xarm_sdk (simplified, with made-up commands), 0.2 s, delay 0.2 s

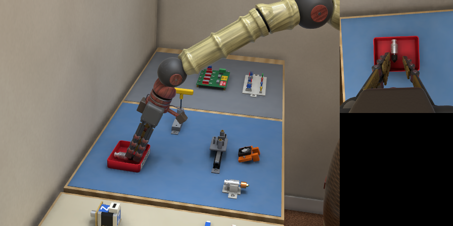R 715 412 40, 34 8 -94, 22 -97 0, 36. Camera 54 1682 844, 36 -83 -43, -91 -42 4
arm.set_servo_cartesian([715.2, 411.6, 39.7, 179.9, -20.6, 12.9])
arm.set_gripper_position(230)

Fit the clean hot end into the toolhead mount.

arm.set_servo_cartesian([713.6, 410.9, 50.2, 179.9, -20.7, 12.9])
